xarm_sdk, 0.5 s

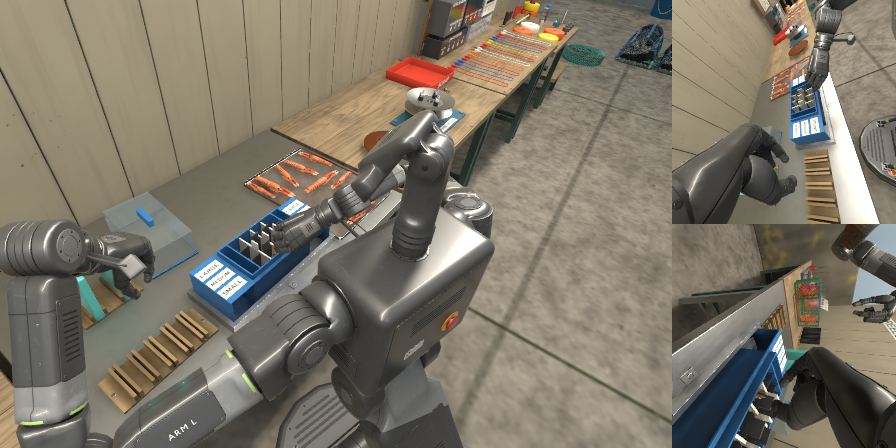R 336 43 1021, 68 18 -71, -26 96 0, 11, tips 14 28 124, 15 64 125, 6 44 71, -10 41 63, -21 39 57. L 261 380 1181, 0 0 -100, -64 77 0, 10, tips 15 -29 124, 16 -65 126, 6 -43 74, -10 -40 66, -21 -40 59. Base. Camera -263 421 1753, 54 -50 -68, -63 -78 7
right.set_servo_cartesian([335.6, 42.7, 1021.1, -179.7, 44.9, -164.5])
right.set_gripper_position(94)
right.move_thumb(14.4, 28.2, 124.0)
right.move_index(15.3, 63.6, 125.1)
right.move_middle(6.0, 44.1, 70.6)
right.move_ring(-10.4, 41.0, 62.7)
right.move_little(-21.1, 39.1, 56.6)
left.set_servo_cartesian([261.4, 379.6, 1180.7, 180.0, 0.2, -140.2])
left.set_gripper_position(91)
left.move_thumb(14.8, -28.6, 124.3)
left.move_index(15.5, -64.6, 125.8)
left.move_middle(6.4, -43.3, 74.3)
left.move_ring(-9.7, -39.9, 66.0)
left.move_little(-21.4, -39.5, 59.1)
base.move(0.0, 0.0, 0.0)

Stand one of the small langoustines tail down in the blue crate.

right.set_servo_cartesian([352.6, 46.7, 984.0, -179.9, 46.8, -164.7])
right.move_thumb(14.6, 28.7, 123.7)
right.move_index(15.0, 64.5, 125.1)
right.move_middle(6.0, 44.1, 73.0)
right.move_ring(-10.3, 41.1, 65.8)
right.move_little(-21.3, 39.1, 59.8)
left.set_servo_cartesian([261.5, 379.6, 1180.7, 180.0, 0.2, -140.2])
left.set_gripper_position(95)
left.move_thumb(14.7, -28.4, 124.3)
left.move_index(16.1, -64.8, 125.8)
left.move_middle(6.3, -43.3, 74.5)
left.move_ring(-9.8, -40.6, 65.5)
left.move_little(-21.2, -39.5, 58.5)
